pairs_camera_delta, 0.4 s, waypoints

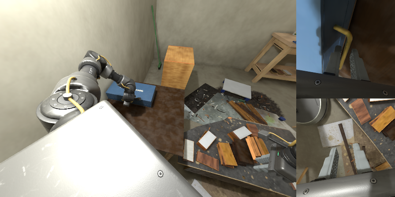R 445 264 394, 0 65 76, 69 -55 47, 29. L -187 27 887, -25 22 94, -23 93 -28, 19. Head 44 50. Camera 765, 0 -64 -77

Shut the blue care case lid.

R: position x=+0 y=+0 z=+0 rotation rx=+0.0 ry=+0.0 rz=+0.0 | L: position x=+4 y=-4 z=-17 rotation rx=+0.0 ry=+0.1 rz=+0.1 | head pan=-0.1 tilt=+0.0
